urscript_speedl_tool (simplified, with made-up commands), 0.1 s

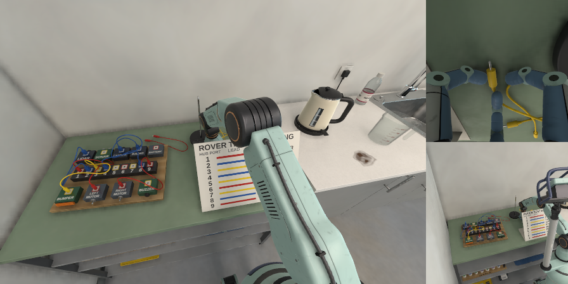R 13 695 558, 11 99 1, 34 -5 94, 30, tips 0 -24 132, 19 11 133, -20 12 133. Base. Camera 1554, 0 73 68, 100 0 0

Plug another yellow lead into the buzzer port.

speedl(in_tool([-0.039, 0.044, -0.084, -0.05, -0.07, -0.62]), a=5)
rq_move(218)
set_thumb([0.000, 0.022, -0.010])
set_index([-0.035, -0.015, -0.015])
set_middle([0.036, -0.016, -0.015])
set_base([0.000, 0.000, 0.00])
